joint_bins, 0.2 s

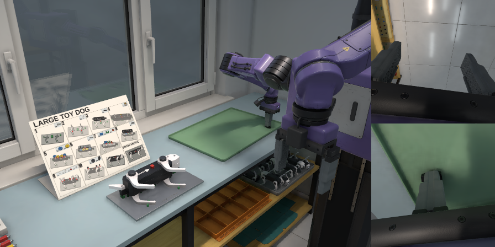R joints 142 95 -114 88 114 -74 14, -270 -545 746, 0 0 -100, 6 -100 0, 0. L joints 161 1 16 97 15 -77 39, 492 152 1086, 0 0 -100, 0 100 0, 94. Torso joints 726. Base. Camera 1026 476 1461, -54 -73 -41, -80 60 -1

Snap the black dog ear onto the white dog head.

126 124 127 132 128 124 128 0 128 129 128 128 128 128 127 255 128 128 128 128
